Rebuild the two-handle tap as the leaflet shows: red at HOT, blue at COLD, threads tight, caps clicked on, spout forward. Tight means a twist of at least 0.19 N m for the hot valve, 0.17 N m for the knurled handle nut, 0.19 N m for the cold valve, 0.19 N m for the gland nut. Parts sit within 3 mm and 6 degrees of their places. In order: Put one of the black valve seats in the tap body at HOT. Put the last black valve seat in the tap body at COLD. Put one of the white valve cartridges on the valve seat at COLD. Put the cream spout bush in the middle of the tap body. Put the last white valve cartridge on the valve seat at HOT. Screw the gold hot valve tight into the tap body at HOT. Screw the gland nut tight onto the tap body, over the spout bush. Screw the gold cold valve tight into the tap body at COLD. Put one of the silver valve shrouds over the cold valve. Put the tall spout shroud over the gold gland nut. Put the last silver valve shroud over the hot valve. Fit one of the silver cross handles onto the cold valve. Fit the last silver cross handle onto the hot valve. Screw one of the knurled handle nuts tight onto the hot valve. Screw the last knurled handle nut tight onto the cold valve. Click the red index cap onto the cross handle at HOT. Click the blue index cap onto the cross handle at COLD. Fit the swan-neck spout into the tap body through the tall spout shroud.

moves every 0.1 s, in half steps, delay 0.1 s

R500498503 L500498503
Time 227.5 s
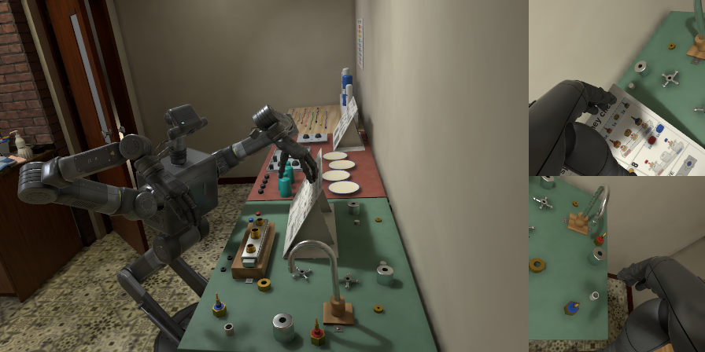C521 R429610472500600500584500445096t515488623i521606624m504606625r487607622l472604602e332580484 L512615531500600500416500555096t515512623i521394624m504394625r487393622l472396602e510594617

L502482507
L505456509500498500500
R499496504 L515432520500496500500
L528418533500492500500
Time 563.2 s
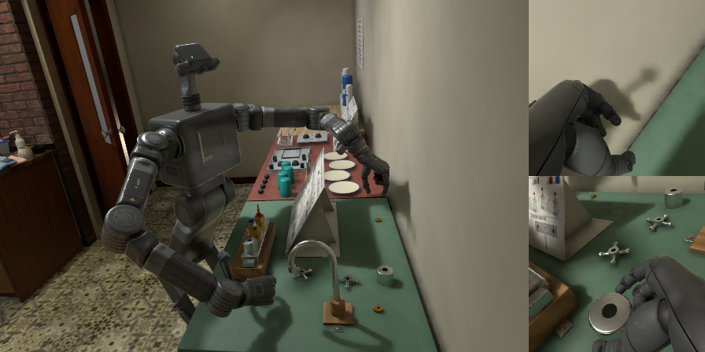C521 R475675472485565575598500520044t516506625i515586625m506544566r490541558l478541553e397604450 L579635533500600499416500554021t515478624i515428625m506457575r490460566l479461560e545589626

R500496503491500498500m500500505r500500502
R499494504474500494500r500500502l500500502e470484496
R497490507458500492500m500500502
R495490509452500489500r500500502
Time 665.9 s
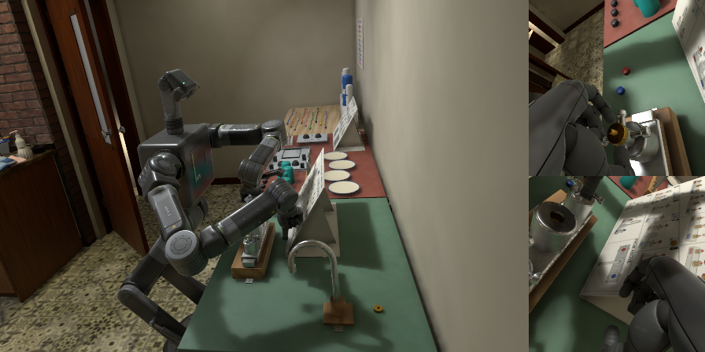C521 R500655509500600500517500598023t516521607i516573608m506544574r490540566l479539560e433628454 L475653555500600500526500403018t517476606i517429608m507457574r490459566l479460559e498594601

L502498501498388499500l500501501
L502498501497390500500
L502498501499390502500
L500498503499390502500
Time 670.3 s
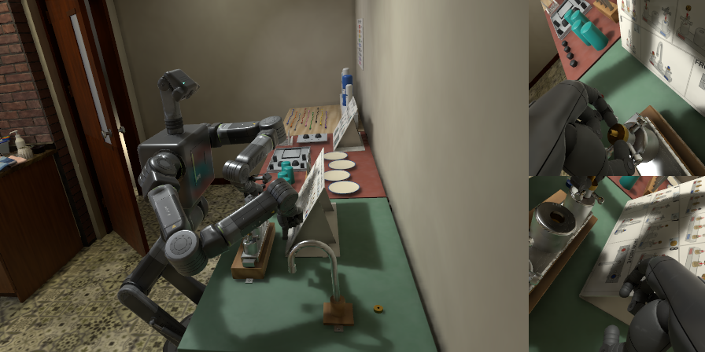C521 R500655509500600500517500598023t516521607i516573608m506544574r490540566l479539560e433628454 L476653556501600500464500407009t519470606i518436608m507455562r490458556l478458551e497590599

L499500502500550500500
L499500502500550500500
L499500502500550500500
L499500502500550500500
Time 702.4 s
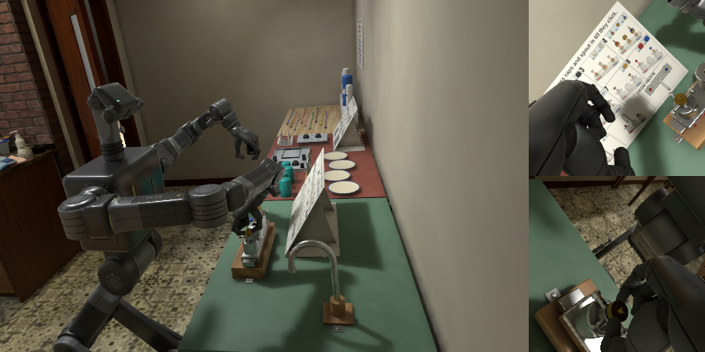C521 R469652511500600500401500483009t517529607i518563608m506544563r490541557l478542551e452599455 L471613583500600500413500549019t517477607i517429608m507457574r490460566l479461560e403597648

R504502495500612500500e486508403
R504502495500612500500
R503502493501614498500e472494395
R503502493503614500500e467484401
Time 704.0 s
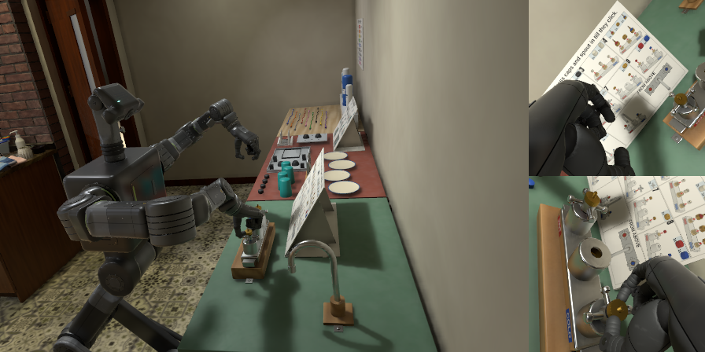C521 R469652510500600500583500556009t519530606i518564608m506545562r490542556l478542551e442589420 L471613584500600500413500549019t517477607i517429608m507457574r490460566l479461560e403596649

R498500493498612499500
R498500493498614499500e537502607
R498500493500614500500e530498606
R498500493497612500500e520480609
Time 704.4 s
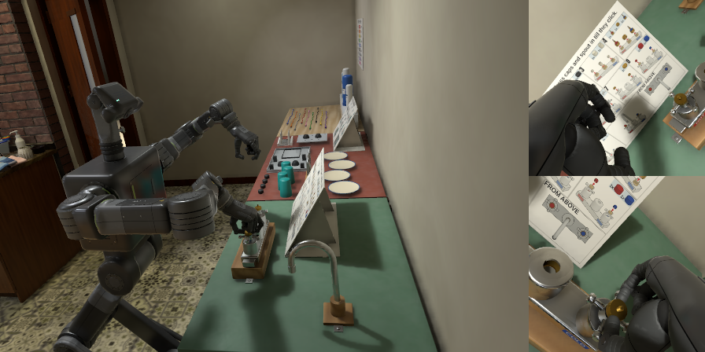C521 R469652510500600501598500479010t520530606i518563608m506545562r490542556l478542551e449590439 L471613584500600500413500549019t517477607i517429608m507457574r490460566l479461560e402596648

R498500493497612500500e513490598
R498500496498612499500
R498500496500594500500t499506497i502492496
R499500494500554500500t500501499i500499499
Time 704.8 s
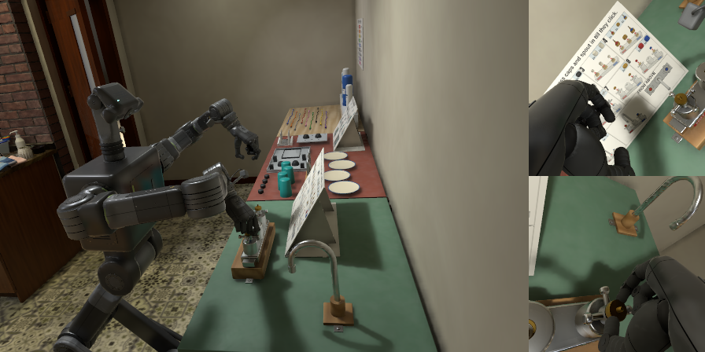C521 R468652510500600500561500421010t519529607i518563608m506545562r490542556l478542551e451590453 L471613584500600500413501549019t517477607i517429608m507457574r490460566l479461560e403596648

R499500494500502500500t501499500i500501500
R501500493500446500500t500498500i499502500e498476477
R501500493500406500500t500498500i500503500e491440457
R499500494500390500500t499497500i499503500e486436437
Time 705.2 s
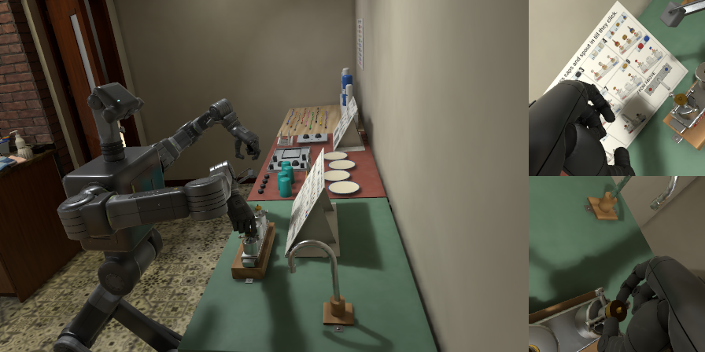C521 R469653510500600500555500417012t520528607i518564608m506545562r490542556l478542551e451591454 L471613583500600500413500549019t517477607i517429608m507457574r490460566l479461560e403596648

R499498494500386500500t498494500i499506500m500499503r500499502l500499502e483468419
R500498497500386500500t496495500m500498507r500499504l500499503
R501498498502386501500t498498499i500503499m500498507l501497504
R500500500502386501500t499501499m500499507r500499506l501499505e467496401
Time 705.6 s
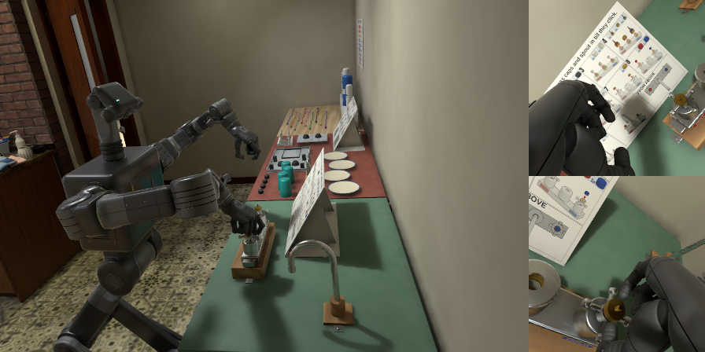C521 R469653509500600500598500481020t518522607i517570608m506544566r490541558l478541552e448583438 L471613583500600500413500549019t517477607i517429608m507457574r490460566l479461560e402596648

R500498500501390498500m500500505
R500496500501398498500r500500504l500500503
R500496500503404500500r500500502e472484455
R500496500503416500500m500500501r500500502l500500502
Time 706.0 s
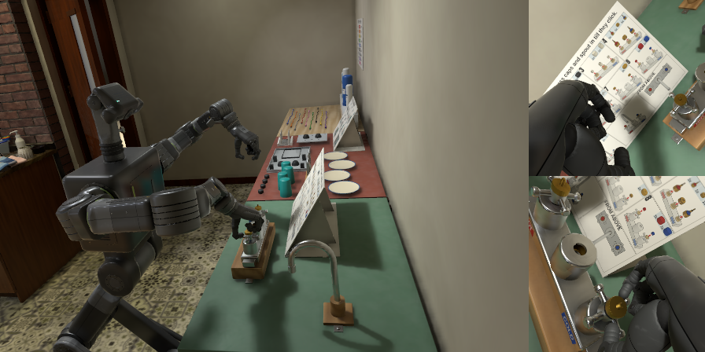C521 R469653509500600499584501555019t517523606i517570607m506543573r490540564l479540557e441582420 L471613583500600500413500549019t517477607i517429608m507457574r490460566l479461560e402597649

R500496500503426500500
R500498500503432500500
R503496500503436500500e503542490
R503498500503434500500e507576488
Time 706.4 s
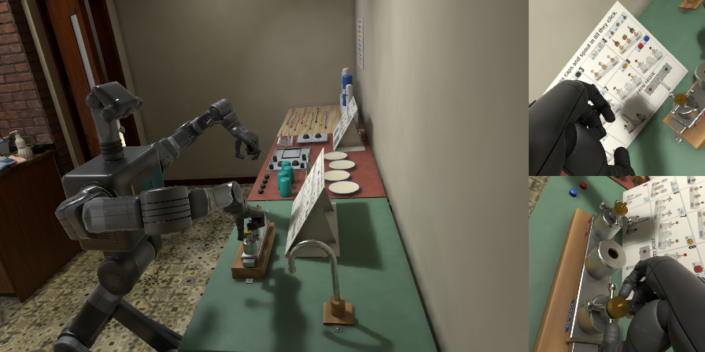C521 R469653510500600499537501593019t517523606i517570607m506543574r490540566l478540559e439582416 L471613584500600500413500549019t517477607i517429608m507457574r490460566l479461560e402596649

R500498500503428500500
R499498502501422498500
R499498502500408500500
R497500500500396500500
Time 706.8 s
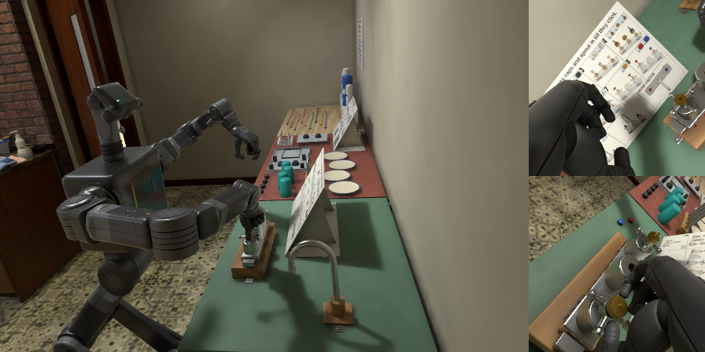C521 R470653510500600500492500600019t517523606i517570607m506543574r490540566l478540559e441594417 L471613583500600500413500549019t517477607i517429608m507457574r490460566l479461560e402596649

R497498500500390500500e536526586
R497498500500388500500
R497498500498388499500e530500606
R497498500498388499500
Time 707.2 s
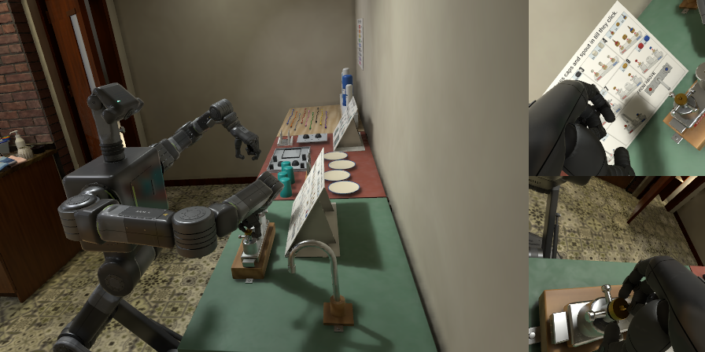C521 R469653511499600501419499558019t517523606i517570607m506543574r490540566l478540559e449601439 L471613584500600500413500549019t517477607i517429608m507457574r490460566l479461560e402597649

R498498499498388499500e515486605
R497500497498388499500t500504500i500496500
R497498497498386496500t500505500i500495500e503480582
R497498497498400496500
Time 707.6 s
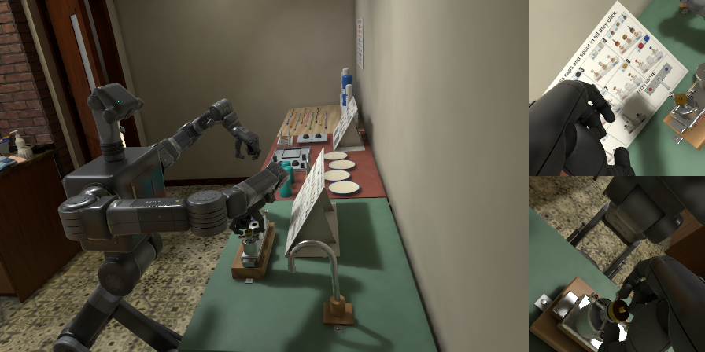C521 R469653511499600501402499481016t517525606i517568607m506543574r490540566l478540559e452599457 L471613584500600500413500549019t517477607i517429608m507457574r490460566l479461560e403597648

R498498496497442497500i501495500
Rt500502500i501495500
Rt499497500i500495500
Rt500499500i500499500
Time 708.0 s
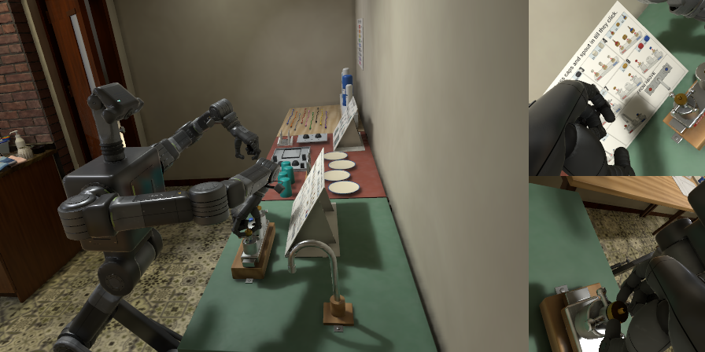C521 R468653511499600501415500448011t517527606i518563608m506543574r490540566l478540559e452598461 L471613584500600500413500549019t517477607i517429608m507457574r490460566l479461560e403597648

Rt501504499i501496498m500500499r500500499l501500499
Rt501509497i502493496m500500497r500500497l501500497
Rt501511496i502490495
Rt500509496m500500497r500500497
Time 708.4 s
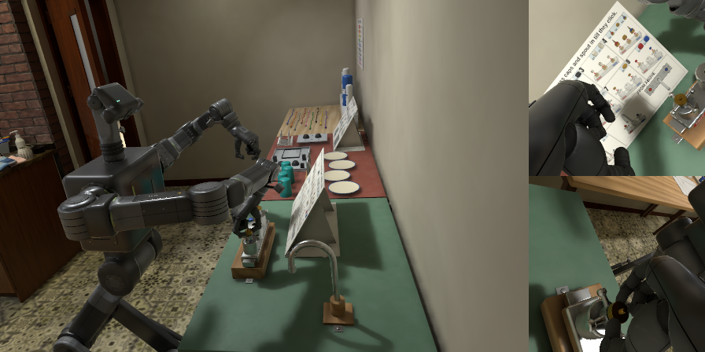C521 R468653511500600500415500448010t518528606i518562608m506543573r490540565l479540558e452598461 L471613583500600500413500549019t517477607i517429608m507457574r490460566l479461560e403597648

R500498497500530500500t500510496i501488495m500500497r500500497l500500498e499498489
R501500498500574500500m500500497l500500498
R501500498501604498500i502488494m500500497r500500497l500501498e501512442
R501500498501610498500
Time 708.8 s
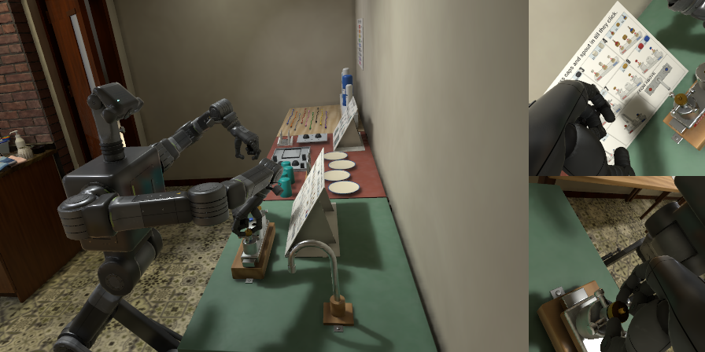C521 R469653511500600500402500479009t517529607i518563608m506543568r490540561l479540555e451599454 L471613583500600500413500549019t517477607i517429608m507457574r490460566l479461560e402596648

R503500497500612500500m500500497r500501497l500501498e491510410
R505500497502614501500
R504500495503612500500m500500497r500501498l500501498e476498396
R505500494501614498500
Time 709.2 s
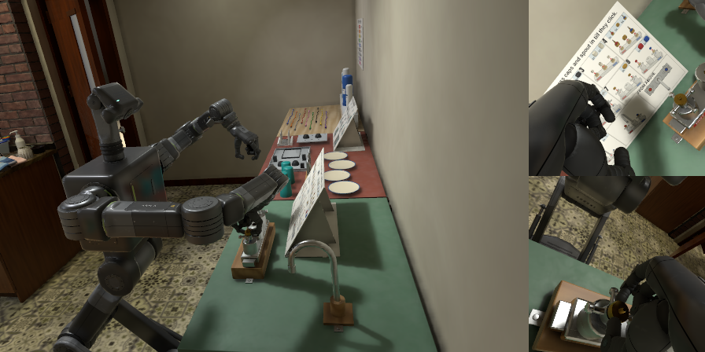C521 R469653511500600500417500556009t517530607i518563608m506543565r490541558l478541553e448600434 L471613583500600500413501549019t517477607i517429608m507457574r490460566l479461560e402597649

R505500494500614500500e466478405
R505500494501610498500m500501499r499501499l500500499e465462420
R503500493501600498500e470442442
R505500491501586498500e475426464
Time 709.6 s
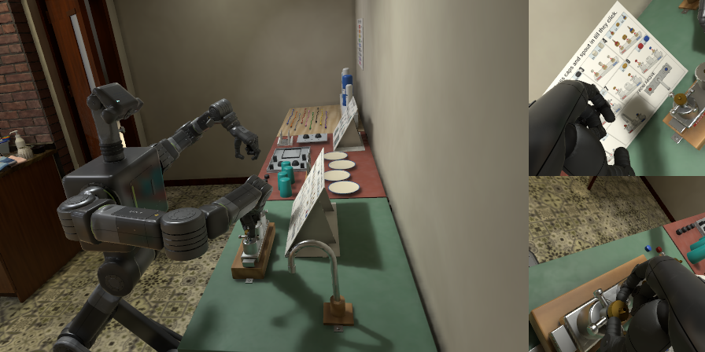C521 R469653511500600499474501596009t518530607i518563608m507544563r490541557l478542552e443596421 L471613584500600500413500549019t517477607i517429608m507457574r490460566l479461560e402597649

R505500491501574498500e483424489
R503500490501568498500e484420500
R503500490500562500500e491440511
R500502490500560500500e496478502
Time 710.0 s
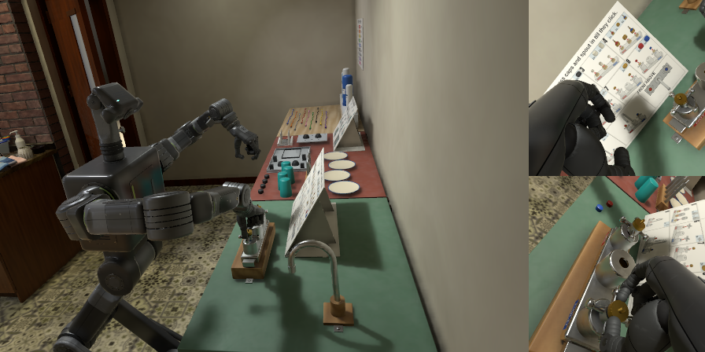C521 R469653511500600500530500596009t518530606i518564608m506544563r490542556l478542551e439580417 L471613584500600500413500549019t517477607i517429608m507457574r490460566l479461560e402597649

R500502490500558500500e504526495
R500502490500570500500e511566493
R500502490498590499500e523572516
R500500490498604499500e532546546
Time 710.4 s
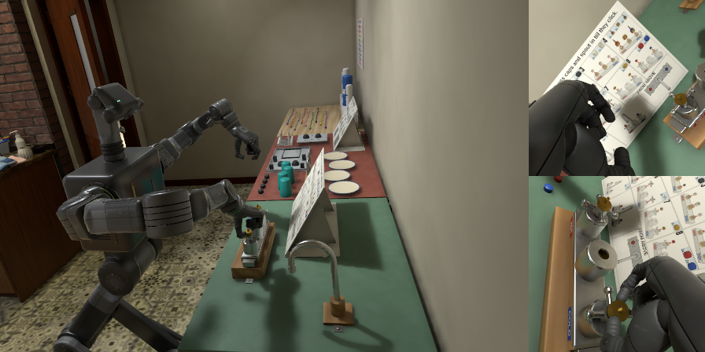C521 R469653511499600500574500568009t518530606i518564608m506544563r490542556l478542551e440587418 L471613584500600500413500549019t517477607i517429608m507457574r490460566l479461560e403597649

R498500490498610499500e537518571
R498500490498612499500e538506590
R498500490498614499500e534498607
R496500492497614500500e528502608
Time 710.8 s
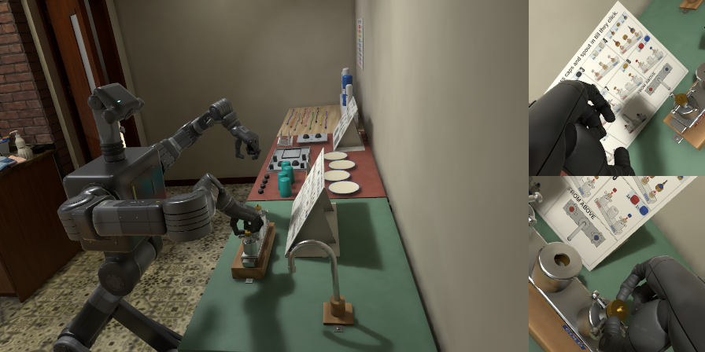C521 R469653511500600501600500496009t519530606i518563608m506544563r490542556l478542551e448589435 L471613584500600500413500549019t517477607i517429608m507457574r490460566l479461560e403596648

R498500493497614500500e521502604
R498500493497612500500
R497500495498614499500e509524582
R497500495497588500500t499505498i501494497e503514559
